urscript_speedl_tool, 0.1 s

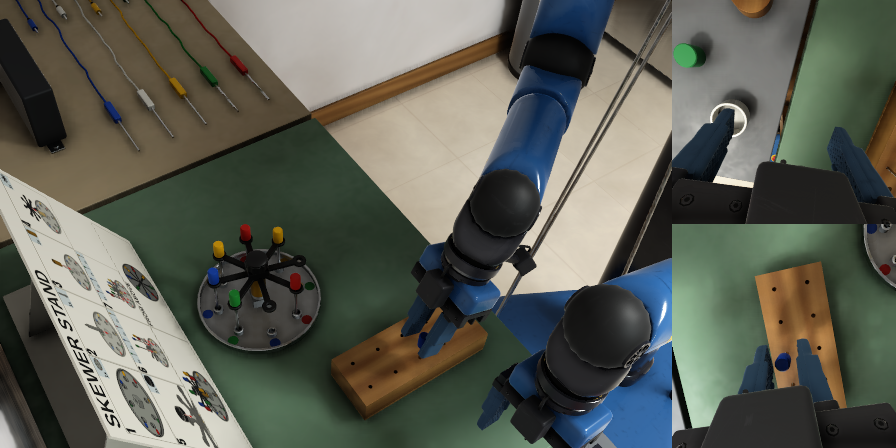R 136 862 541, -32 93 -20, -53 0 85, 26. L 230 824 371, -14 98 -10, -59 0 80, 94. Base. Camera 954, 2 77 64, 100 -3 0

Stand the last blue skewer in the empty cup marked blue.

speedl(in_tool([0.000, 0.000, 0.000, 0.00, 0.00, 0.00]), a=5) # right
rq_move(254) # right
speedl(in_tool([0.000, 0.000, 0.000, 0.00, 0.00, 0.00]), a=5) # left
rq_move(0) # left
set_base([0.000, 0.000, 0.00])
